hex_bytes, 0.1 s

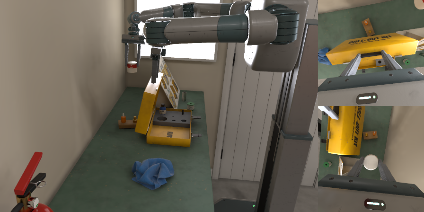R -143 433 1662, -4 97 -26, -99 -1 11, 55. L -8 448 1454, -5 100 1, 11 0 99, 80. Base. Camera 738, 1 38 92, 100 -3 0

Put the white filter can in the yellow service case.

8126EC7AC7EE7F983C9D78DC7FA80A80A7EC801746800800800
